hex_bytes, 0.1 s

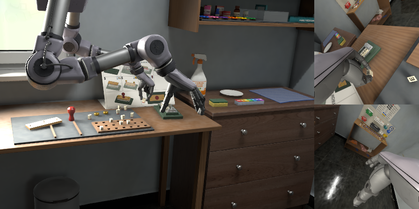R 96 341 1088, 0 100 0, 99 0 15, 96, tips 15 -12 123, 26 105 124, 5 106 125, -16 106 122, -40 102 103. L -37 523 1834, -14 99 2, -99 -14 -5, 5, tips 15 -32 124, 22 -60 125, 5 -44 63, -12 -42 56, -28 -40 51. Base. Camera 1413, 2 29 96, 100 -6 0

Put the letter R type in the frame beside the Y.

8008008008008008000008008008008008008008008008008008008008008008007A26A47D67BC82F6E8FFF800800800800800800800800800800800800800800800800800800
